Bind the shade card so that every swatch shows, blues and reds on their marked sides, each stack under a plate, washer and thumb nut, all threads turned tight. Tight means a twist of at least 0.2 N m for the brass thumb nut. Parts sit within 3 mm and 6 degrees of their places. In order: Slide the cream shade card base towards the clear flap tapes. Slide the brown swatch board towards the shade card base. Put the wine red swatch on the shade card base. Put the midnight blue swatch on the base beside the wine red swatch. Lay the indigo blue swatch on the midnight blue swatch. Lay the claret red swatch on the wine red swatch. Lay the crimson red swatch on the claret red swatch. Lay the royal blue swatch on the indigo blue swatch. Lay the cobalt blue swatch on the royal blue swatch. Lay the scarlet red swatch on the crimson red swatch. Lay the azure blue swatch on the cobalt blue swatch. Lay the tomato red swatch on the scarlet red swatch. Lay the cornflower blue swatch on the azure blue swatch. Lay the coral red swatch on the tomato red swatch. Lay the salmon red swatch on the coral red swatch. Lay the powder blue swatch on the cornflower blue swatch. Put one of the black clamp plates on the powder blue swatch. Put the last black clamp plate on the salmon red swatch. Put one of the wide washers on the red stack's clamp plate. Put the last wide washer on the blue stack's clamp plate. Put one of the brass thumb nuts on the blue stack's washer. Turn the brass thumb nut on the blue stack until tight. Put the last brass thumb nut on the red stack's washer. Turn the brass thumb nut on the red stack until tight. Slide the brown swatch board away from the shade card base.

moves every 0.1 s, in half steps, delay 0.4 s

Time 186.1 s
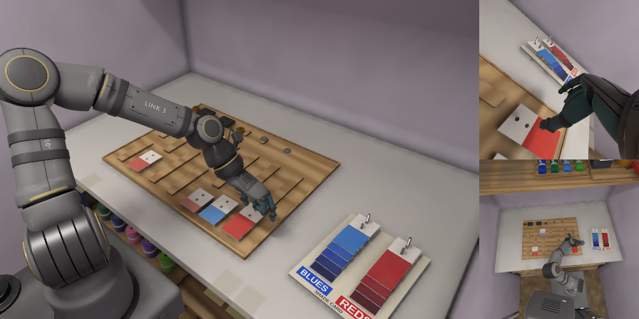C539 R503649385510599509575499434043t513501605i513577605m505537562e413564373

hold
hold
hold
hold
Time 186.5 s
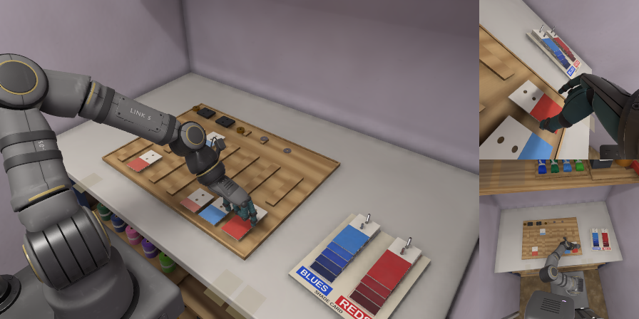C539 R494655386508599507576498435043t513501605i513577605m505537562e408566374

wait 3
R501510499
R501518499500502500500
R501526499
R501526499
R503524500
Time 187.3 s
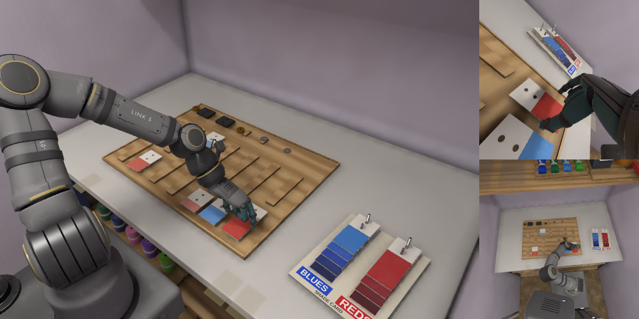C539 R494656386508599507576499435043t513501605i513577605m505537562e409566374

R501518499
hold
hold
hold
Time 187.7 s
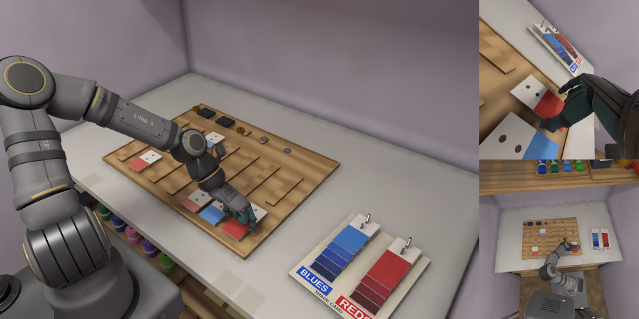C539 R494660386508599507576499435043t513501605i513577605m505537562e409568376

hold
R501500501t500505500i500496500
Rt500510500
Rt500504500i500496500
Rt500503500i500496500
Rt500502500i500496500
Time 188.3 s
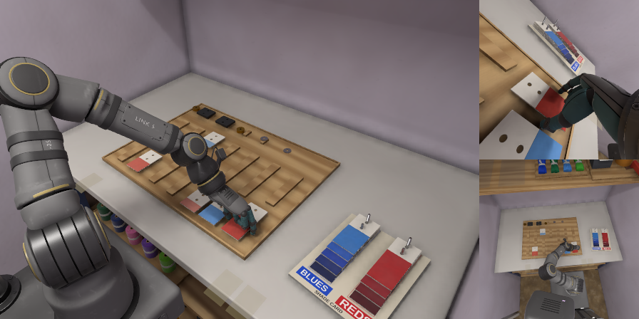C539 R494662386508599507576499435043t513501605i513577605m505537562e410569377

R501500499i500499500
Rt500503500i500496500
Rt501509500i501490500m500500497
Rt500514499i501484499
hold
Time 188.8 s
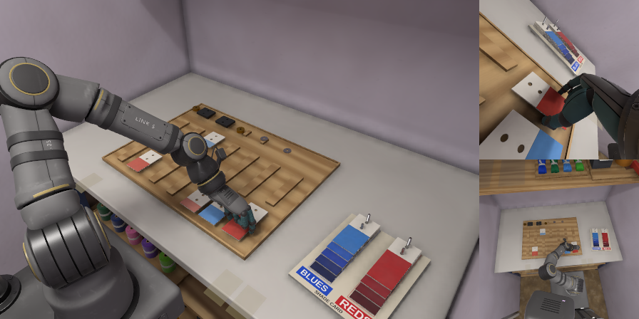C539 R494662386508599507576499435034t513508605i513572605m505537562e410569377

Rt500516498i501485498m500500497
Rt501516498i501485498
Rm500500497
Rm500500497
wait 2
R504478499m500500498
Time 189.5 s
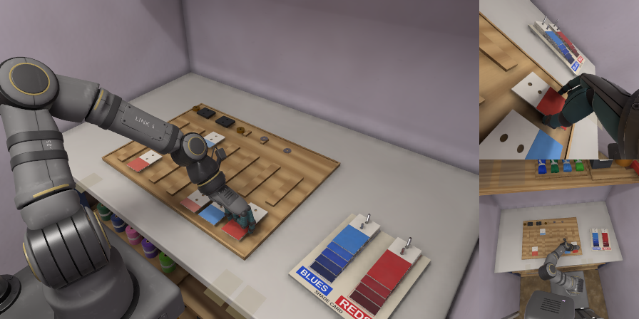C539 R494662386508599507576499435032t513509605i513570605m506537558e410569377

R510454496
R530428490
R554418480501502501500
R586428467501504499500m500501499
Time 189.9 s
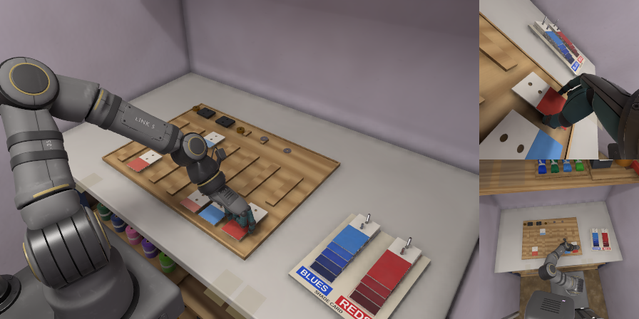C539 R494662386508599507576499435032t513509605i512570605m506537555e410569377

R613448457
R633470448501506499500
R641486446
R645494444501506499500
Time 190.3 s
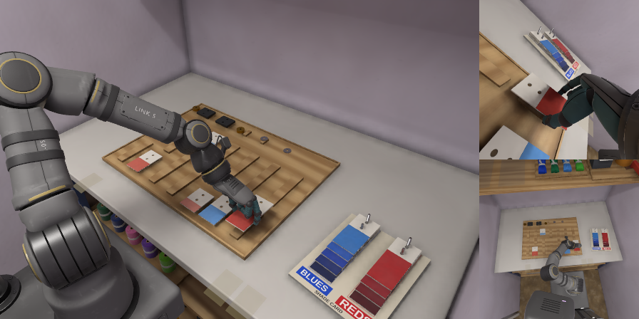C539 R499652385508599507576499434032t513509605i512570605m506537554e410565374

R645498444
R645500444503504497500
R647502443503504497500
R647502443503504497500
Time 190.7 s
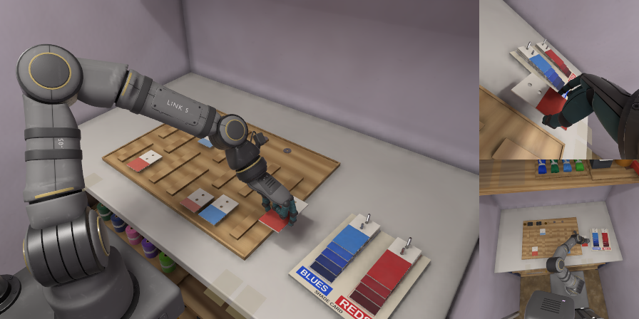C539 R519647377508599508574499432032t513509605i512570605m506538553e424563375

R645502444503504497500
R641502446503504497500
R634504447503504497500
R614508456
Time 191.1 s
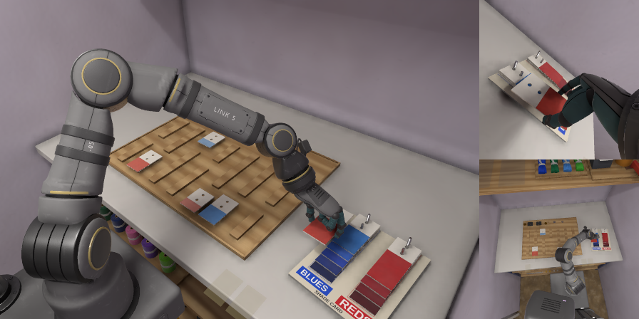C539 R541646369509599508572499431032t513509605i512570605m506538553e443566377

R590510466501502499500
R556514480
R530516490
R511516497
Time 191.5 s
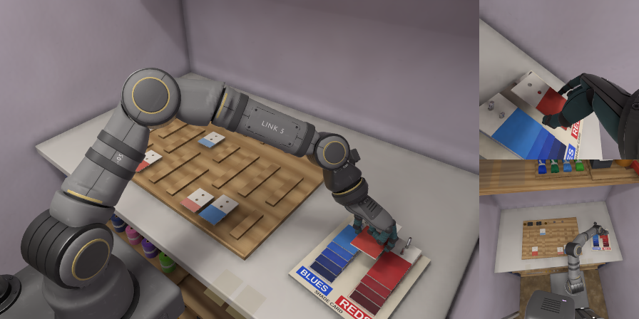C539 R563646360510599509570499429032t513509605i512570605m506538553e462573374

R503512500
R501508501
hold
hold
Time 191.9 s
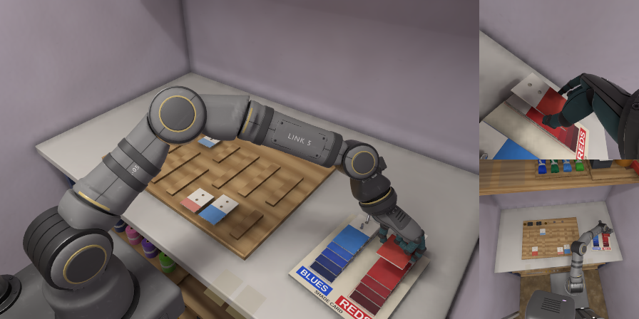C539 R572649357510599509570500428032t513509605i512570605m506538553e472579370

hold
hold
hold
hold
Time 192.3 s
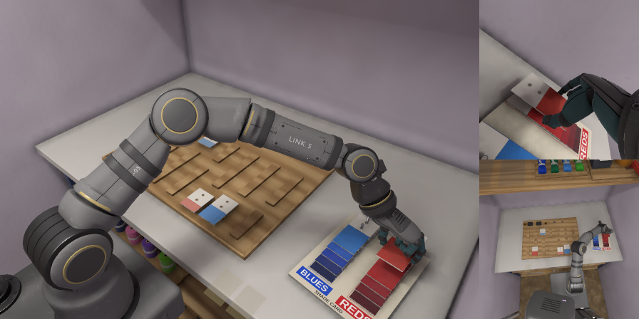C539 R573650357510599509570499428032t513509605i512570605m506538553e473580370

hold
R500502500500502500500
R500506500
R500510500
R500512500500502497500
R500510500
R501508499
R499506499500500500500
hold
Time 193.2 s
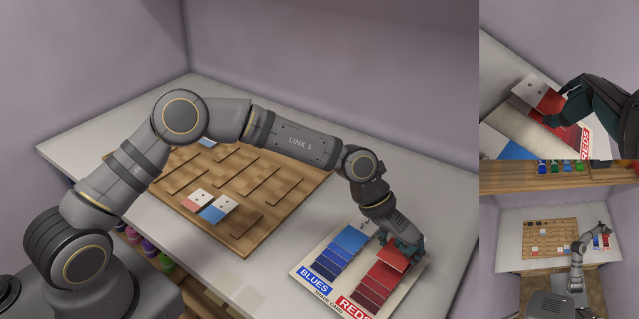C539 R573651357511599509569499428032t513509605i512570605m506538553e473581371

R497504500
R499504501
hold
R501506501
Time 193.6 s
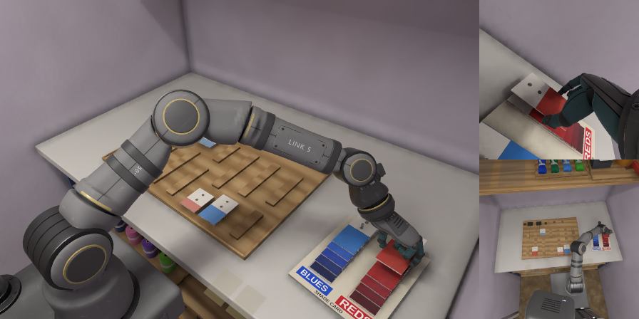C539 R573653357512599509569499427032t513509605i512570605m506538553e473581371

hold
R501504499
hold
hold
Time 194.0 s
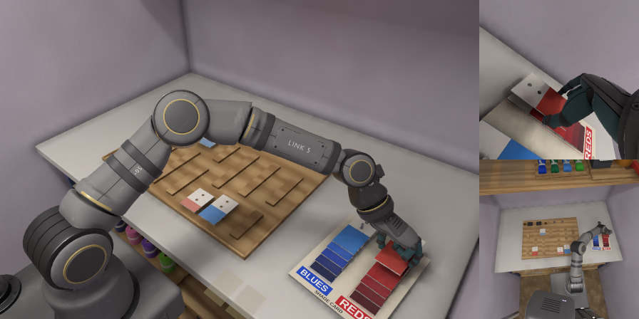C539 R573653357511599509569499427032t513509605i512570605m506538553e473581371

R500500500
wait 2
R500504500
R500508500
R500514500
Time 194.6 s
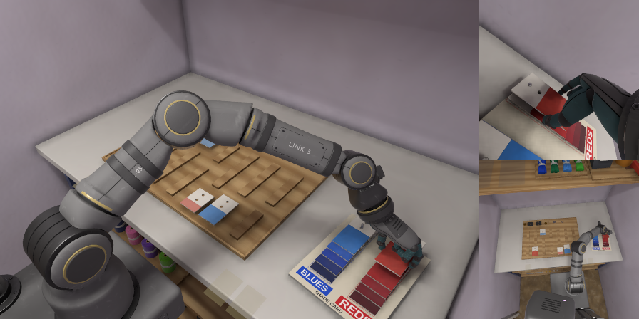C539 R573654357511599509569499427032t513509605i512570605m506538553e473582371

R500518500
R500524500
R500526500
R500524500
R500518500
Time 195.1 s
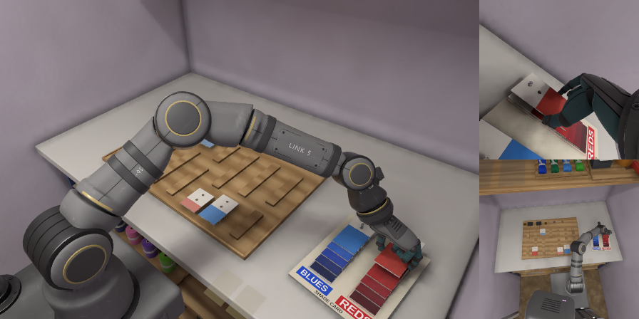C539 R573655357511599509569499427032t513509605i512570605m506538553e474582372

hold
hold
R500502500
hold
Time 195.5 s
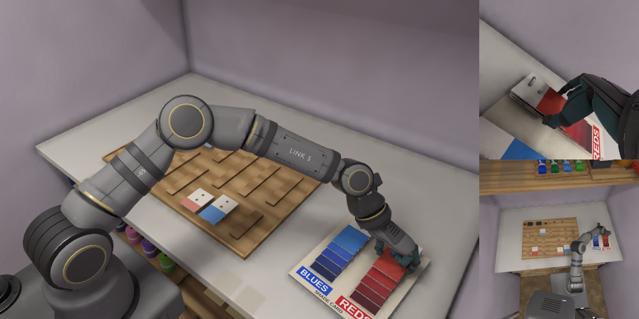C539 R573659357511599509569499427032t513509605i512570605m506538553e474584372

hold
Rt500508500i501492500
Rt500499500i500499500
Ri500501500
Rt500499500i500502500
Rt500498500i500502500
Rt500497500i500502500
Rt500494500i500505500m500499503
Rt500495500m500500505
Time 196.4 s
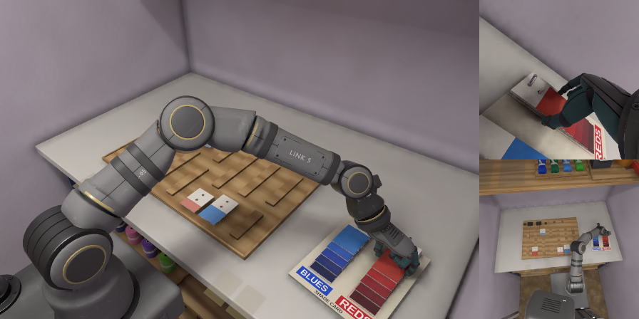C539 R573660357511599509569499427035t513507605i513571605m506538553e475585372

Rt500497500m500500505
Rm500500505
R499488501m500500504
R496468501m500499504
R480448509
R455432517500498500500
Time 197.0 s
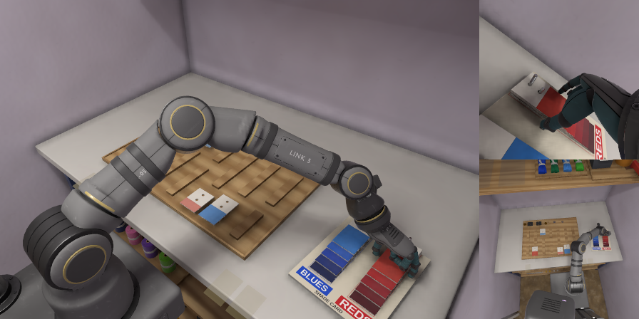C539 R573660357511599509569499427043t513501605i513577605m506537557e475585372

R425436530499496501500
R397452542
R377472550499496501500
R367488554500496503500
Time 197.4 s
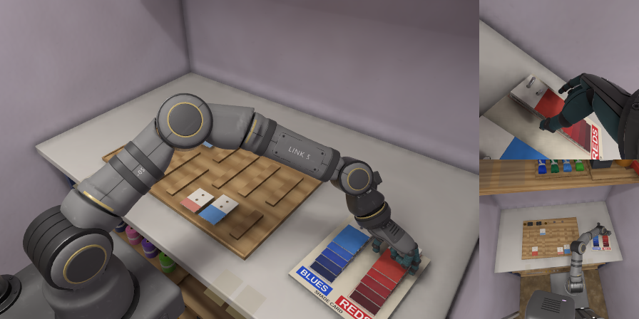C539 R572657357512599509569499427043t513501605i513577605m506536562e473583372

R363494556
R362500554499496504500
R362500557497496503500
R360500556497496503500
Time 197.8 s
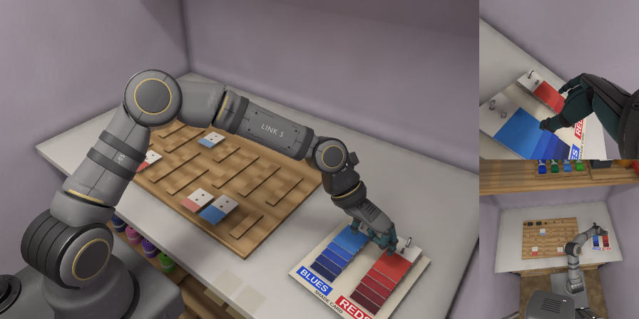C539 R558648363511599509570498429043t513501605i513577605m506536562e460573375

R362500557497496503500
R362500554
R363500556499496501500
R363500556499496501500
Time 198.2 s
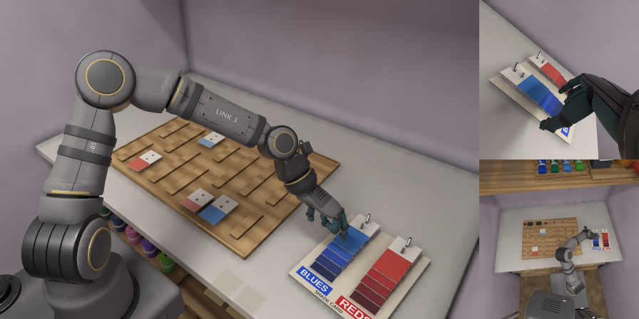C539 R537648371510599509572499431043t513501605i513577605m506536562e442566378

R363502556499496501500
R363504556497496503500
R366510556497496503500
R372518553
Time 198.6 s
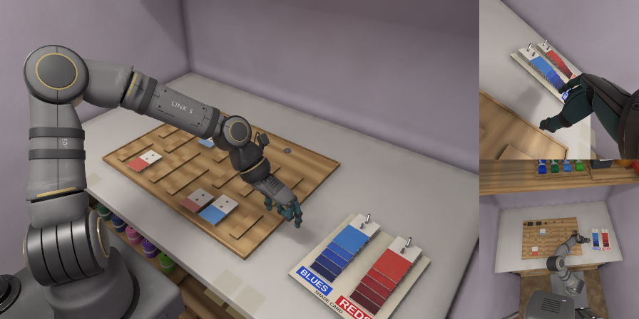C539 R515648380509599508573499432043t513501605i513577605m506536562e423564376

R390530546499496501500
R420540533
R451542521
R476536510
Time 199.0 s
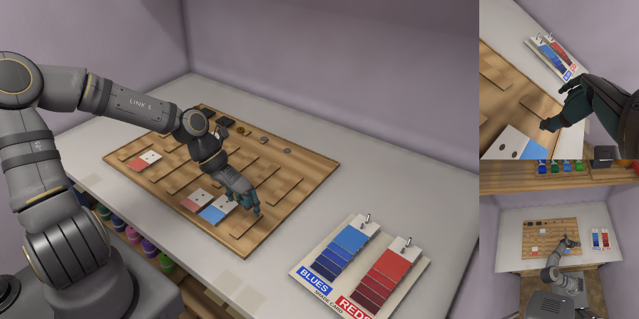C539 R494648389509599508575499434043t513501605i513577605m506536562e407564370

R492524506
hold
R503504500
hold
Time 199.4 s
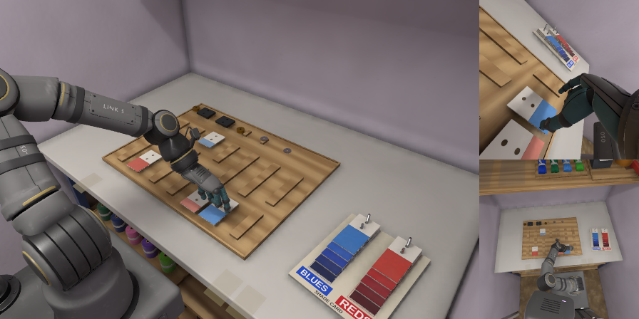C539 R479653395508599507576498435043t513501605i513577605m506536562e398567368

hold
hold
hold
hold
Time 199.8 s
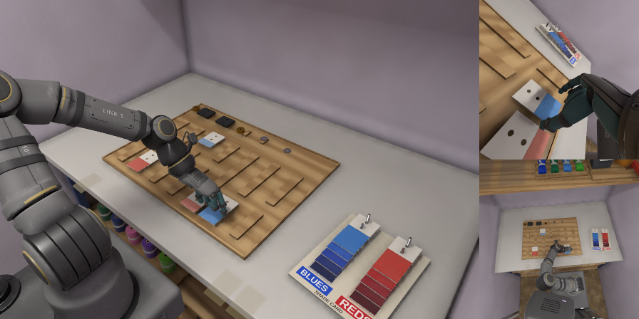C539 R477657395508599507576498435043t513501605i513577605m506536562e398568369

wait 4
R504502499
R504506499t500504500i500495500
R504514499t500501500i500498500
R501518499t500502500i500497500
R501522499t500509500i500492500m500500498
R501522499t500501500i500498500m500501500
R503520500i500503500m500500501
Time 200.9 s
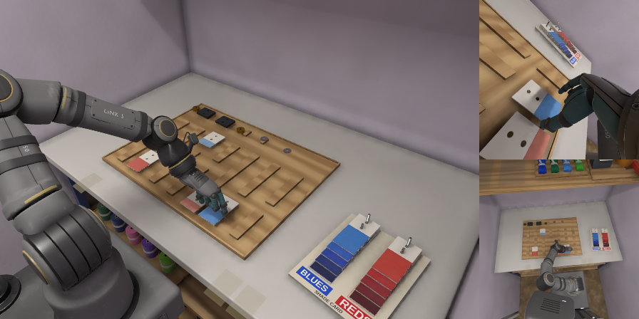C539 R478657395508599507576499435040t513503605i513575605m506536562e398568369

R503516500
hold
Ri500501500
hold
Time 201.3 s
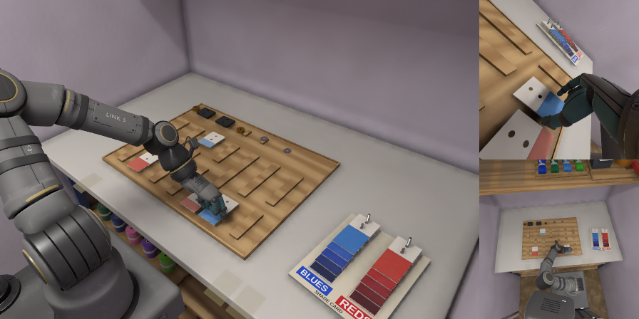C539 R478660395508599507576498435034t513507605i513570606m506537561e398570371

R500500500
hold
hold
hold
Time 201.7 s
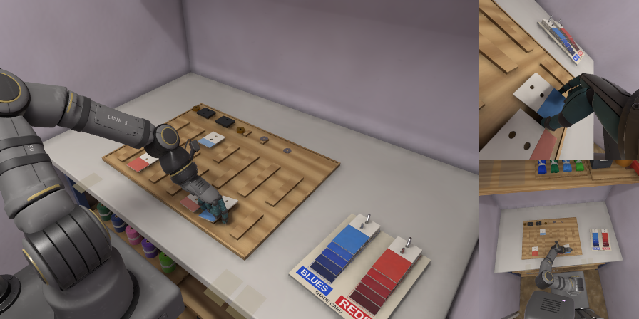C539 R478662395508599507576498435039t513504605i513575606m506536563e399571372

hold
Rt500504500i500496500
hold
hold
